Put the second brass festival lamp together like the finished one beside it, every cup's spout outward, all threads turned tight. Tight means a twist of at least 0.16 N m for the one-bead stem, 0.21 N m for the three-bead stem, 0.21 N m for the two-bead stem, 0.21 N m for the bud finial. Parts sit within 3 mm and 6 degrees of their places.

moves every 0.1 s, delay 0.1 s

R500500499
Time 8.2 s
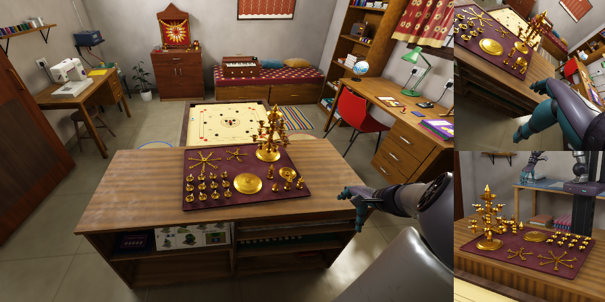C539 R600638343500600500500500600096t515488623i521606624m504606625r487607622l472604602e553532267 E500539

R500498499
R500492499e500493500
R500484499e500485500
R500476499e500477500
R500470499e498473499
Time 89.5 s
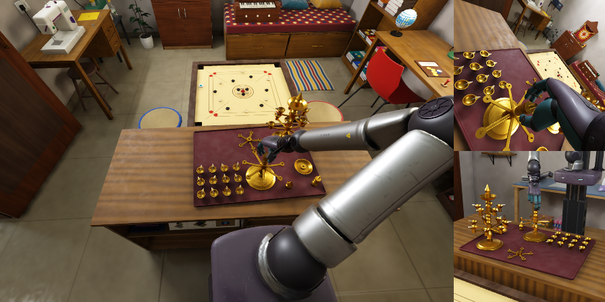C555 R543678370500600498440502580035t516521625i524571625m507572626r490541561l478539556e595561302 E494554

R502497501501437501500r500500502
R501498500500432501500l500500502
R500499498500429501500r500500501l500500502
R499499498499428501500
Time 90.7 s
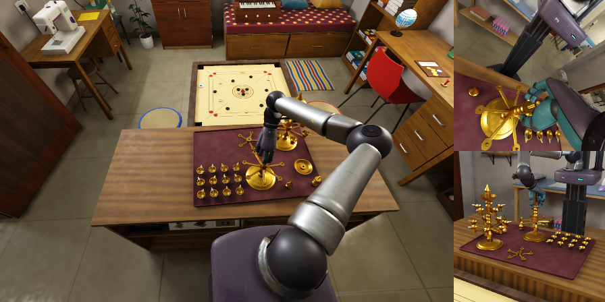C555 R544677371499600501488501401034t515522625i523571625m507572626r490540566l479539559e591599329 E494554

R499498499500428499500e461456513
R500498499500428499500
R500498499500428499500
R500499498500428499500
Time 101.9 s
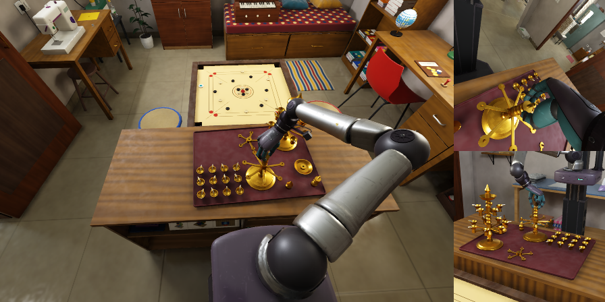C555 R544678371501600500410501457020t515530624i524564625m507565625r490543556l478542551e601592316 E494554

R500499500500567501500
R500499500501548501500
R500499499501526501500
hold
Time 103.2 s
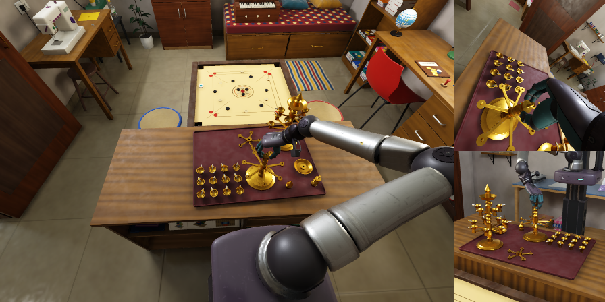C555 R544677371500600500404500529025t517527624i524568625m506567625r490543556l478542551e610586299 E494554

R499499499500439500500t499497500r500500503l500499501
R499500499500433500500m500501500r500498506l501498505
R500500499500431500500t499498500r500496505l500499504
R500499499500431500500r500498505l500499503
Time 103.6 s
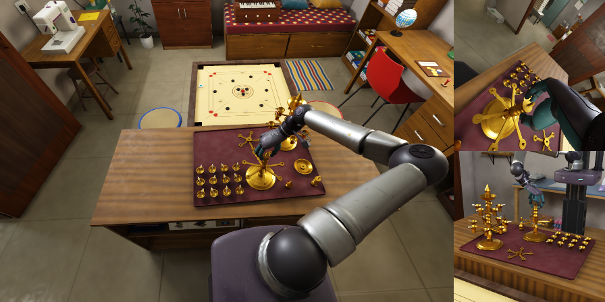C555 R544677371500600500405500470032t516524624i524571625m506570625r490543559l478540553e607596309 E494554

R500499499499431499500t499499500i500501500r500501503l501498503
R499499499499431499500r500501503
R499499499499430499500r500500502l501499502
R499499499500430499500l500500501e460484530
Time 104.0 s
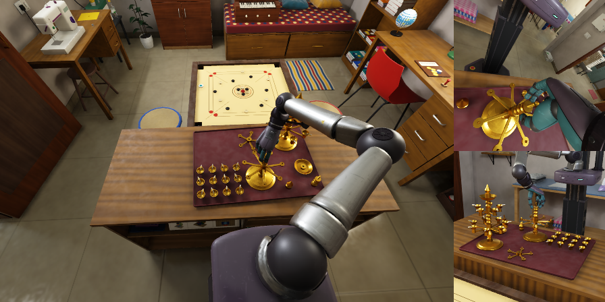C555 R544677371500600501455500411033t516523624i524571625m506571625r490541564l479538557e595599325 E494554

R499498499500430499500r500499501l500501501e458468524
R500498499500431499500
R500499499500431499500l500501501
R500499499500431499500
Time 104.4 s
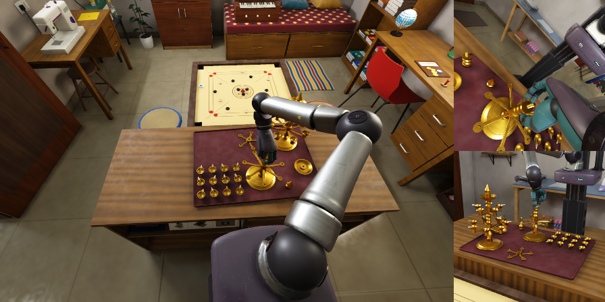C555 R544678371499600501533501406034t515523624i524572625m506571625r490540566l479539559e582591333 E494554

R500499499500431499500l500500501
R500499499500431499500
R500499499500431499500
R501499499500431500500
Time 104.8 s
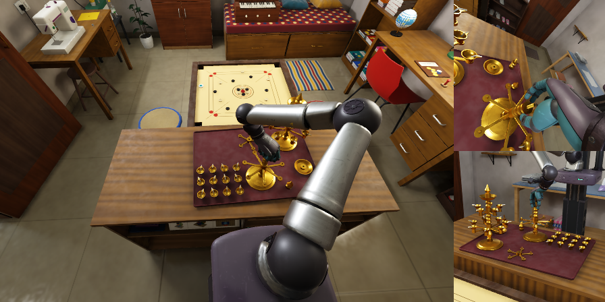C555 R544678371500600501591501459034t515523624i524572625m506571625r490540566l479539560e578583333 E494554

R500499498500432500500e517475475
R500499498500432500500
R499499498500432500500e528478464
R500499499500431500500
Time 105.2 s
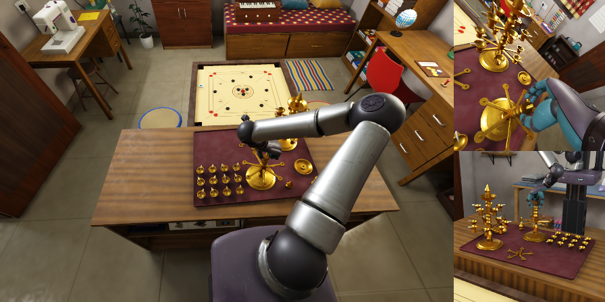C555 R544677371499600500593501537034t515523624i524572625m506571625r490540566l479539560e583574326 E494554

R500499498501431500500e534482453
R500499498501431500500t500504500i500495500m500495500
R500499498501431500500t500510500i500489500m500489500e526484452
R501499499501435501500i500489500
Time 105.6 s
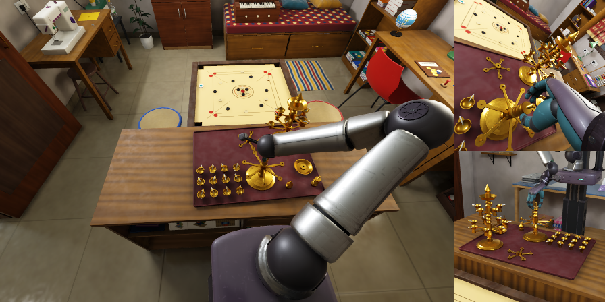C555 R544678371500600499538501592032t515523624i524570625m506570625r490540566l479539560e593567312 E494554

R501498499501454501500t499500500i499501500m500501500
R502498499501475501500t500508498i499500499m500499498r500500498l500500498
R501499500t500516494i498495497m500495496r500500497l501500497
Rt500512496i499495498m500495497r500500497
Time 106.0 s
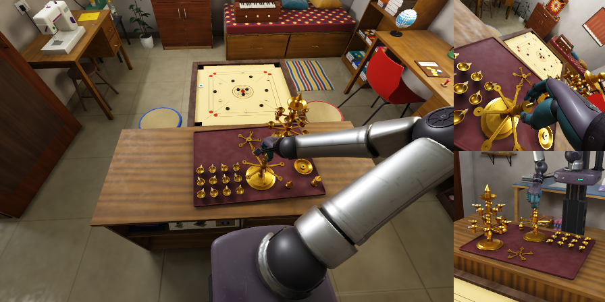C555 R543677371500600500480500598023t516528624i524566625m506566625r490540565l479539559e595561302 E494554

Rt500513497i499492498m500492498r500500497l501501497
R501498500500504500500t500516496i499491498m500492498r500500497
R500499500500523500500t500518495i499490498m500491498r500500497l500500498e506512506
R500499500500544500500t500521493i499490497m500491496r500500497l500500498
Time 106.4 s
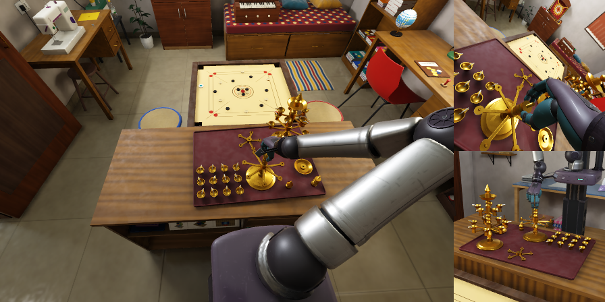C555 R544678371500600500478500598021t516528624i524565625m506564625r490540561l479540555e596562302 E494554

R500499500500560500500l500500498e494523533
R501499500500566500500t502521493r500501498l500501498
R501499500500568499500r500501498l500501498e473520549
R501499500500569499500
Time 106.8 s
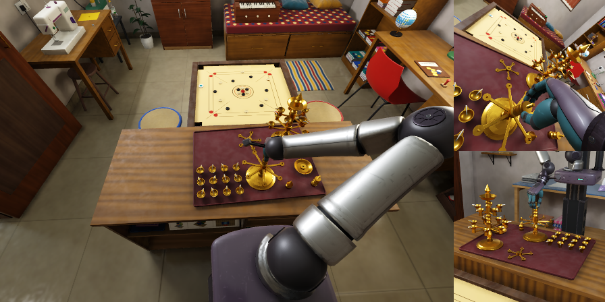C555 R544678371499600500535501594020t515528624i524563625m507564625r490540558l479540553e594568310 E494554

R501499499500569499500
R501499499500569499500t503522493i498493498m499491497r499501499l500501499e470524540
R501499499500569499500
R501499499499569499500
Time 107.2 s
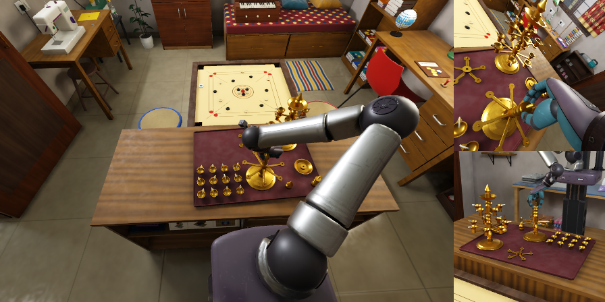C555 R544678371499600500591501541020t514528624i524563625m507564624r490541557l478541551e585575325 E494554

R501499499499570499500t504522493r500502499e484527523
R501499499499570499500
R501500499499569500500e491516512
R501499499500569500500
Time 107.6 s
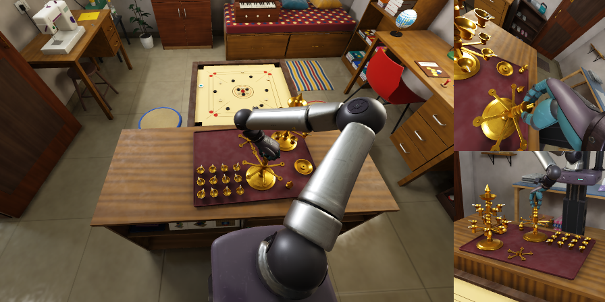C555 R544678371500600501593500463020t514528624i524563625m506564625r490543556l478542551e579583333 E494554

R501499499500569500500
R500499499500569500500
R501499499500569500500
R501499500500569500500t505522493e529514484
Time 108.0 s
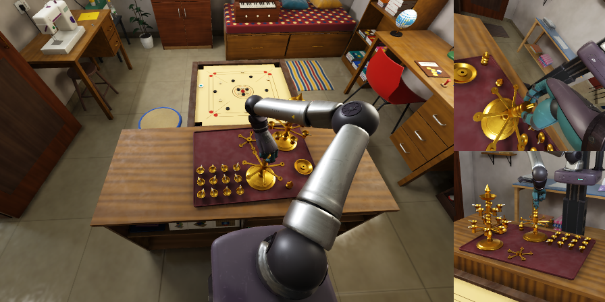C555 R544678371500600501540500408020t514528624i524563625m506564625r490543556l478542551e580587334 E494554

R501500500500570501500
R501500500500570501500
R501499500500570501500
R501500499500569500500e545507457
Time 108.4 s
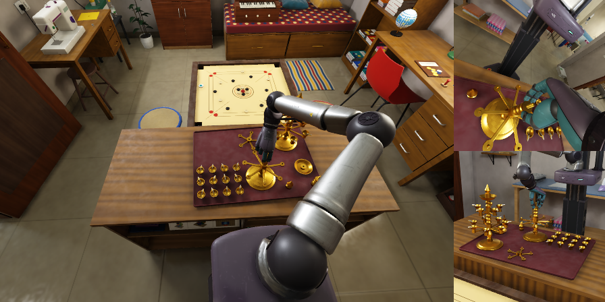C555 R544678371501600501462501407020t515529624i524564625m506564625r490543556l478542551e590590328 E494554

R501500499500569501500e547509450
R501500499500570501500e547512444
R501499500500570501500
R500499500500566501500e525484451
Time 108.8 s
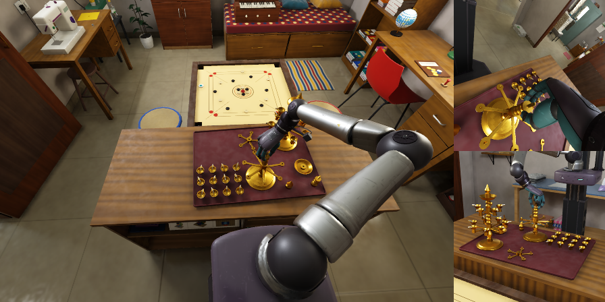C555 R544678371501600500408501462020t516529624i524564625m506564625r490543556l478542551e604592313 E494554

R500499499501548501500t503520493i499490497
R500499499
hold
hold
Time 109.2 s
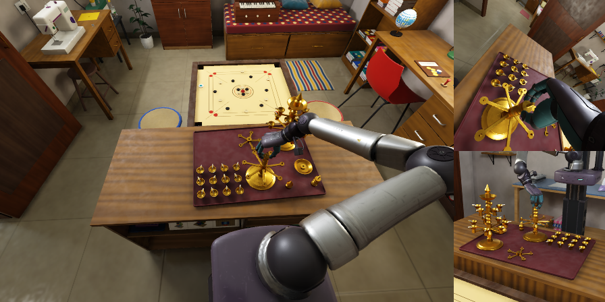C555 R544678371500600499402500520020t516530624i524565625m506564625r490543556l478542551e610587300 E494554

Rt502513496i498493498m500493497
hold
R500499499500501500500t501507498i499497499m500496498
R500499499500503500500t500501500i501500500m499500500
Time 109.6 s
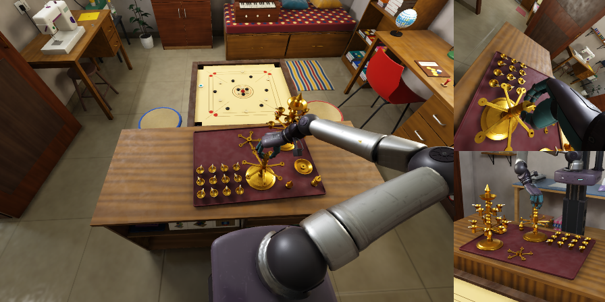C555 R544678371500600500403500522021t517529624i524565625m506564625r490543556l478542551e610587300 E494554

Rt500498500i501502500m500502500
R500499499500500500500t500496500i500504500m500504500
R500500499500486500500t500495500i499506500m500506500r500499502l500499501
R499500500500465500500t499496500i499504500r500496503l501498505
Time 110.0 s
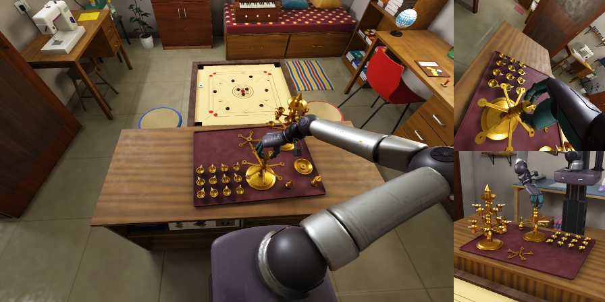C555 R544677371500600500403500525026t516527624i525568625m506567625r490543556l478542551e610586299 E494554

R499500500500446500500m500502500r500499505l500499504
R499500499500435500500r500499504l501498504
R499499499500432500500r500501505l501499504
R499499498500431500500l501499504
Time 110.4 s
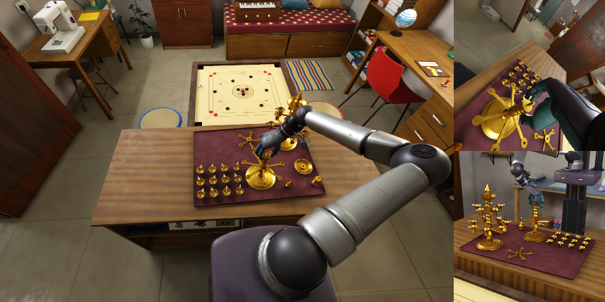C555 R544678371500600500403500475034t516523624i524571625m506572625r490541560l478540555e607595309 E494554

R499499498500431500500r500500503
R499499499500430499500r500500502
R499499499499430499500
R499499499499430499500r500499501
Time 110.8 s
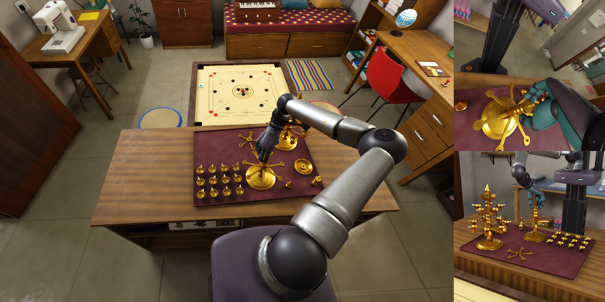C555 R544678371499600501451501413034t516523624i524571625m506571625r490541565l479539559e596598324 E494554

R499499499500431499500e459475526
R500499499500431499500e460464519
R500498499500431499500
R500498499500431499500
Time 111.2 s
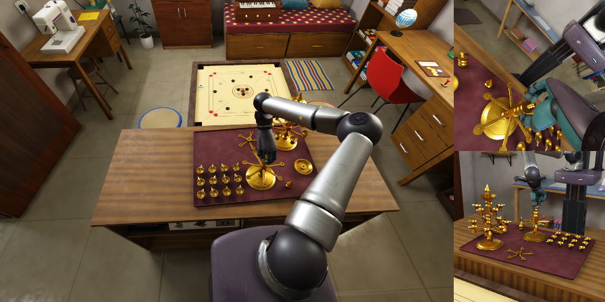C555 R544678371499600501529501404034t516523624i524571625m506571625r490540566l479539559e583592333 E494554

R500498499500431499500
R500499499500431499500
R500499499500431499500e503478489
R500499499500431500500
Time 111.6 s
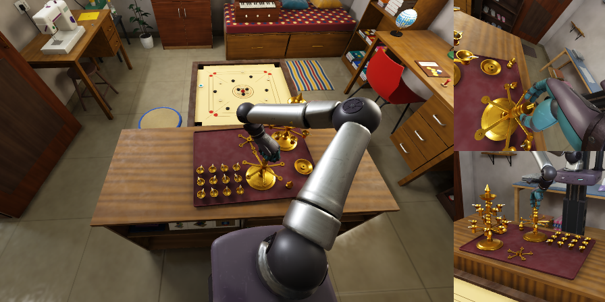C555 R544678371500600501589500454034t516523624i524571625m506571625r490540566l479539559e578582333 E494554

R500499499500432500500
R500499498500432500500
R500499498500431500500e526477465
R500499498500431500500
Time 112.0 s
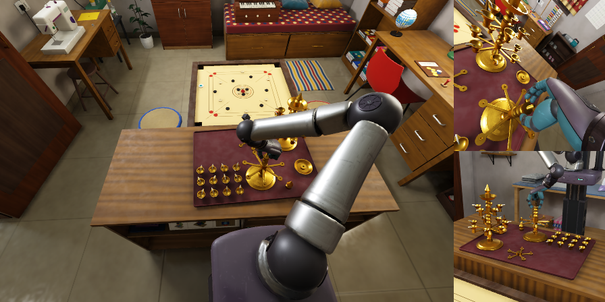C555 R544678371500600500595500532034t516523624i524571625m506571625r490540566l479539559e582574327 E494554

R500499498500431500500e534482454
R500499498501431500500
R500499499501431500500t499504500i500495500m500495500e528485452
R500500499501432501500
